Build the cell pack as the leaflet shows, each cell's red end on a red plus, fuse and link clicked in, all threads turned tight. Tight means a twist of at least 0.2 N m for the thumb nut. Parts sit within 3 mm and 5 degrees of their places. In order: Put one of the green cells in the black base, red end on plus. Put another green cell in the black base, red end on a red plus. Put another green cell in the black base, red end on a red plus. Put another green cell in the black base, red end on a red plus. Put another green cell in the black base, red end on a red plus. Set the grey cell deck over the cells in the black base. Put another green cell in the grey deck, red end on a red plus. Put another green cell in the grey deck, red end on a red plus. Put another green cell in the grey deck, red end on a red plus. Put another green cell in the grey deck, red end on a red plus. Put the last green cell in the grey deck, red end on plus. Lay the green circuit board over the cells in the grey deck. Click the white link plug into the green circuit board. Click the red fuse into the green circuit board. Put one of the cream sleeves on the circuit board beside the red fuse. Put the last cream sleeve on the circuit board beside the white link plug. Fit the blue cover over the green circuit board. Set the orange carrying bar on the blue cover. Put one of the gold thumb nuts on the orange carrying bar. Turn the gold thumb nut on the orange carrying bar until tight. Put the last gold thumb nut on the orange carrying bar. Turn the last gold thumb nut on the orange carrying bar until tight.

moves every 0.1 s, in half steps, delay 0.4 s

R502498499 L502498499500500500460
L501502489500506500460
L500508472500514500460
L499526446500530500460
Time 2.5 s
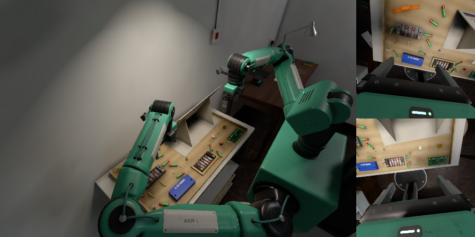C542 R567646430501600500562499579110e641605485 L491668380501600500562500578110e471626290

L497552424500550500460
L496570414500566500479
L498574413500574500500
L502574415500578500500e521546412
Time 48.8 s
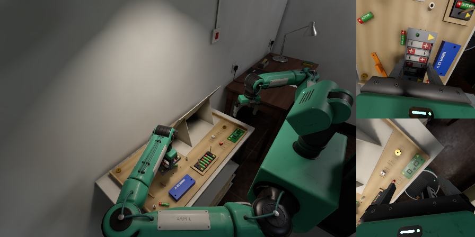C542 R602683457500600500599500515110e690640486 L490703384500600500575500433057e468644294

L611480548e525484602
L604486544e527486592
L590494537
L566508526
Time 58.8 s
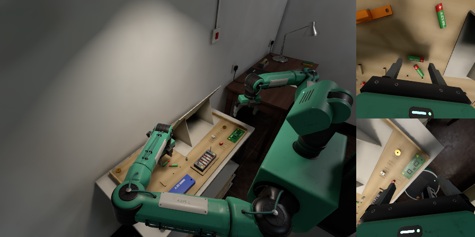C542 R602683457500600500599500515110e690640486 L487717401500600500567500574069e468647312

L500518497
hold
hold
hold
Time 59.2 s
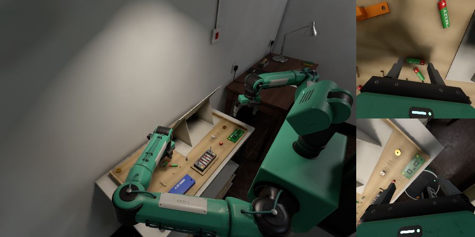C542 R602683457500600500599500515110e690640486 L487721401500600500567500574064e468649312

L502498499500498500480
hold
hold
hold
hold
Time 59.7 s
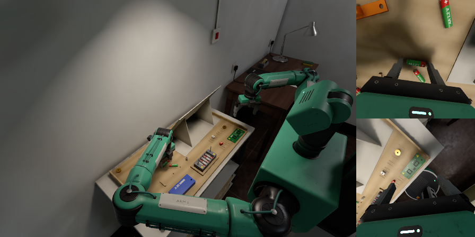C542 R602683457500600500599500515110e690640486 L487723401500600500567500575064e468650312

L500498497502500499495
hold
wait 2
L506476498500512500500
L514452498500524500500
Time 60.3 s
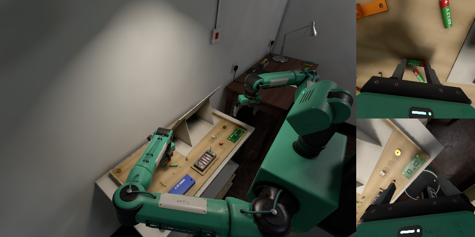C542 R602683457500600500599500515110e690640486 L487723401500600500566500575048e468651312

L540434501500540500500
L568430503500556500500e506460523
L592440504498572501500
L603458505498578501500
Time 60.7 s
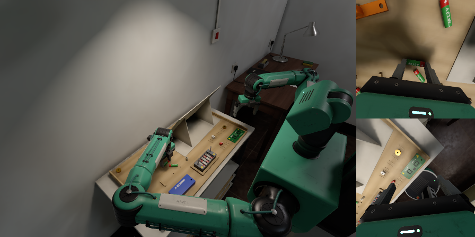C542 R602683457500600500599500515110e690640486 L488722401500600500569500573048e468650312

L609476506500580500500
L609486506499580498500
L610502504499582498500e516500562
L610516507500582500500e520508571
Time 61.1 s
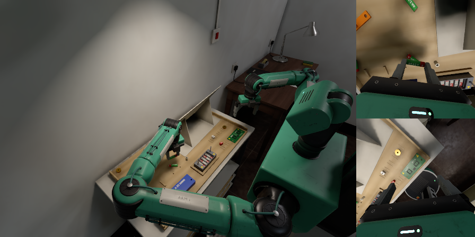C542 R602683457500600500599500515110e690640486 L500708402500600500591500540048e469643315

L612520516500576500500e529512585
L607514525499568498500e536510590
L584514526502550499500
L554514520502530499500
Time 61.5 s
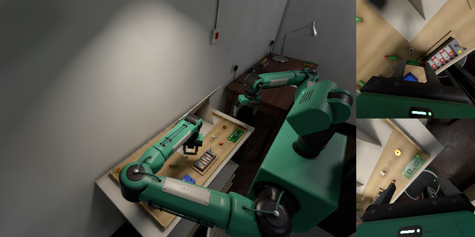C542 R602683457500600500599500515110e690640486 L523705404500600500598500482048e472641327

L525508508
hold
L500498497500500500500
hold
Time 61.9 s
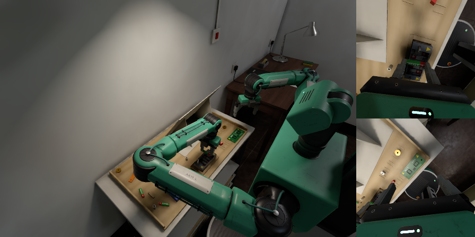C542 R602683458500600500599500515110e689640486 L545709409500600500578500437048e479643345

hold
L499510498
L497520497
L499524496
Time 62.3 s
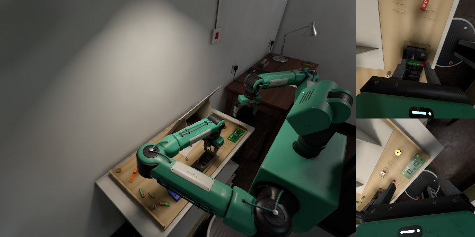C542 R602683457500600500599500515110e689640486 L548711410500600500574500433048e480644348

L500522497
L500514497
hold
hold
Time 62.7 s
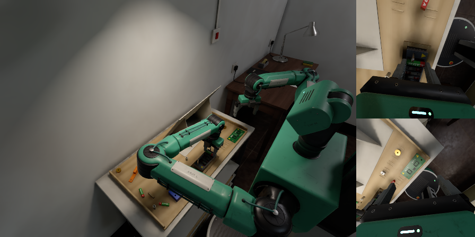C542 R602683457500600500599500515110e689640486 L548713410500600500574500433048e480646348

hold
L500498497500498500510
L500498497500498500509
hold
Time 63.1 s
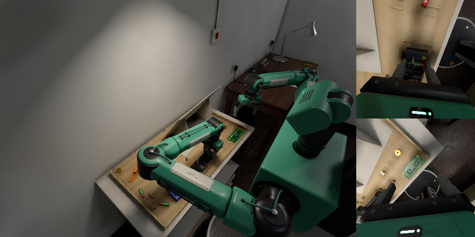C542 R602683457500600500599500515110e689640486 L548716410500600500574500433048e480648348

hold
hold
hold
L486488486500502500507
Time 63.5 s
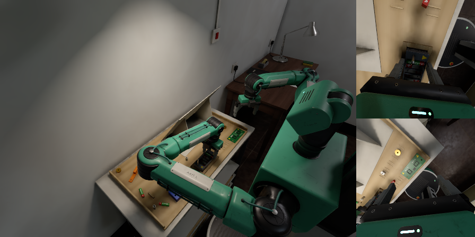C542 R602683457500600500599500515110e689640486 L548716410500600500575500434057e480648348

L469478472
L441478451502506499500e467482426
L420484432500510500500
L406490422500514500500
L402494420500516500500
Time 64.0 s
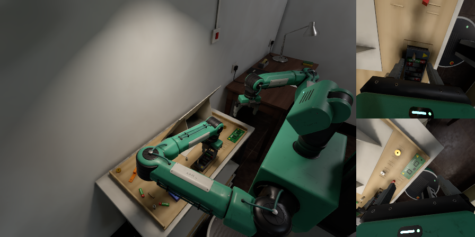C542 R602683458500600500599500515110e689640486 L546715408500600500574500433064e479647347

L401498421500518500500
L398502424498518501500e484502375
L394510435498518501500e492506384
L387514446500518500500e501508398
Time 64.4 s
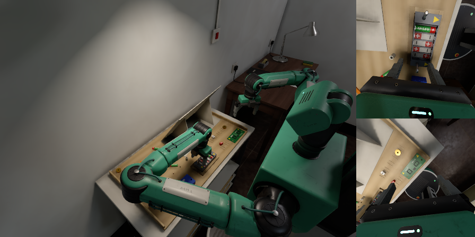C542 R602683457500600500599500515110e689640486 L529712394500600500569500427064e471645326

L385514450500518500500e506510407
L384506448500516503500e509506414
L386500444498514501500e512506420
L389498444500512500500e514504426
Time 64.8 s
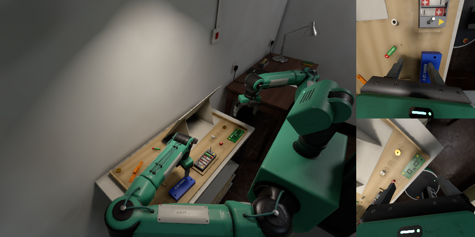C542 R602683457500600500599500515110e690640486 L507713380501600500558500419064e467646299

L391498445e515500440
L397500448
L423504460
L446506472
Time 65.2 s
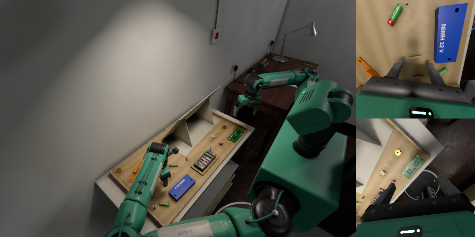C542 R602683457500600500599500515110e690640486 L485715371501600500550500413064e469647280

L473506486
hold
hold
hold
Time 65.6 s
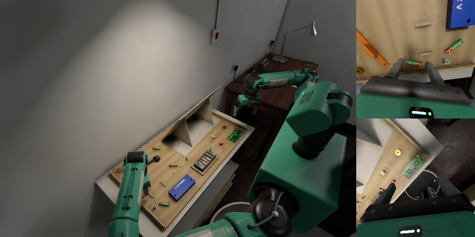C542 R601683457500600500599500515110e689640486 L462716360501600500547500412064e472648268

hold
hold
hold
L503498500
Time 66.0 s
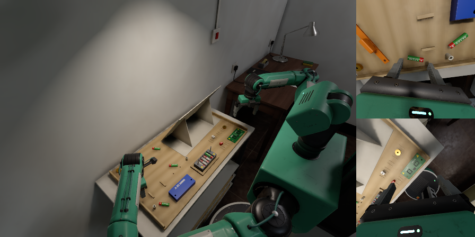C542 R601683457500600500599500515110e689640486 L460716359500600500547500412064e473649267

hold
L503498500
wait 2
L502512499500502500500
L499526498
L499534498500502500500
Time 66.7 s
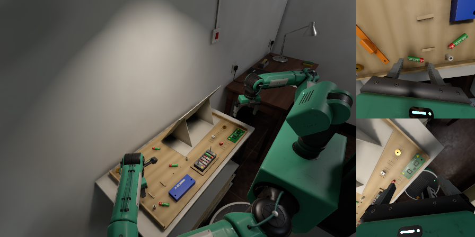C542 R601683457500600500599500515110e689640486 L460716359500600500547500412064e473649267

L500532500
L502518499
hold
hold
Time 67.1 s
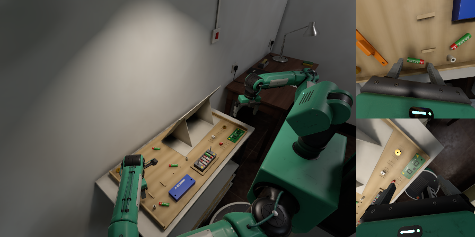C542 R602683457500600500599500515110e689640486 L460719359500600500547500412064e472650268

L502498499
L502500499500500500480
hold
hold
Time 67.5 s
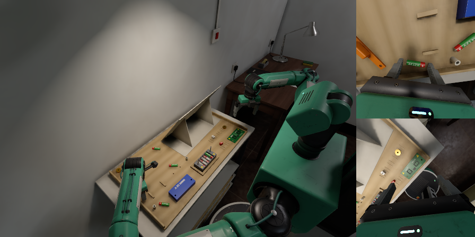C542 R601683457500600500599500515110e689640486 L460724359500600500546500411064e472652268

hold
hold
L502500499500500500495
hold
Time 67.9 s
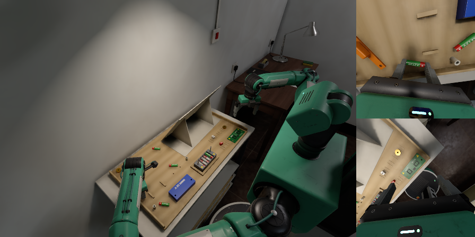C542 R602683457500600500599500515110e689640486 L460723359500600500546500411049e472652268

hold
L502476499
L507450502
L520420509e499468506
L538404518e497462513
L562410531500498500500e495460528
L584432545500494500500
L599458553500488500500
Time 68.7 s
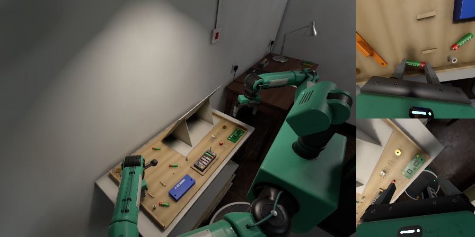C542 R601683457500600500599500515110e689640486 L460719359500600500546500411048e472650268

L611476558500484500500
L614494559500482500500
L617502559502482499500e490484594
L617504559502482499500e494486602
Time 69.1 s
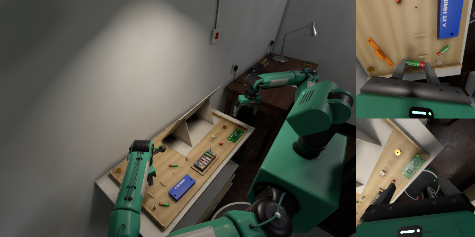C542 R602683457500600500599500515110e690640486 L472701366500600500548500412048e472642273

L617502559502480499500e499486608
L615500557502480499500e507488614
L615496557502482499500e514484616
L614496559500484500500e523486624
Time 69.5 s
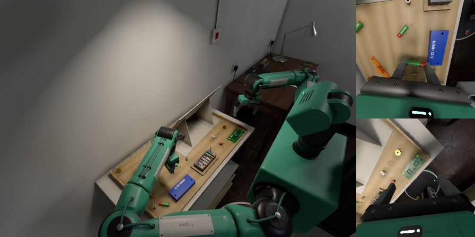C542 R601683457500600500599500515110e689640486 L496699378500600500559500419048e469639290

L608504561500486500500e530492623
L589524554502492499500e529506603
L566542539502496499500
L538550520
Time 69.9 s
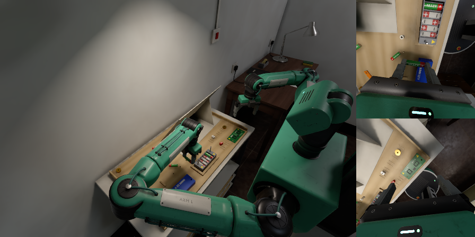C542 R602683457500600500599500515110e689640486 L518699389500600500568500427048e470635314

L518550509
L506530501
hold
hold
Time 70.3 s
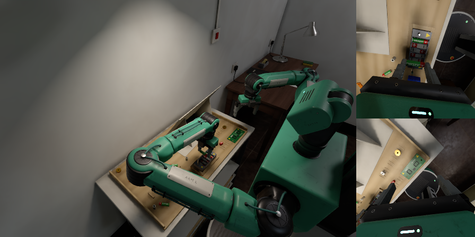C542 R602683458500600500599500515110e689640486 L540704402500600499574500433048e476636337

hold
L499500498
hold
L497500497
